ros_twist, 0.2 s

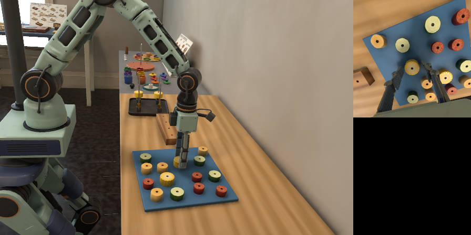R 485 -134 46, 0 0 -100, -1 -100 0, 60. Base. Camera 278 -940 578, 20 89 -42, 98 -17 9

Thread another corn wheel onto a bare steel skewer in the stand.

twist: {linear: {x: 0.001, y: 0.002, z: -0.022}, angular: {x: 0.00, y: 0.00, z: 0.00}}
gripper: {position: 0.060}
cmd_vel: {linear: {x: 0.000, y: 0.000}, angular: {z: 0.00}}
